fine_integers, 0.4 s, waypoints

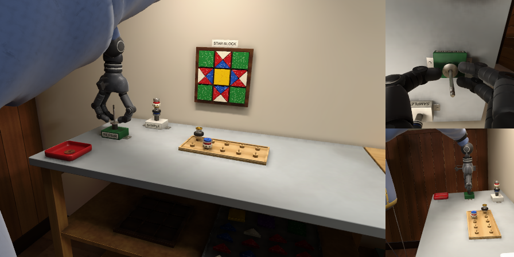R 622 332 58, -2 3 -100, -33 94 4, 28, tips 0 -26 158, 15 24 160, -15 24 160. Camera 105 -457 331, 74 60 -31, 64 -77 3
62170,33208,5797,5263,-30834,-521,2761,0,-2596,15827,1517,2421,16034,-1517,2408,16039

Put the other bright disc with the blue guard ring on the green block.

62239,33187,7518,5258,-30834,-507,2764,0,-2576,15822,1517,2364,16023,-1517,2362,16026
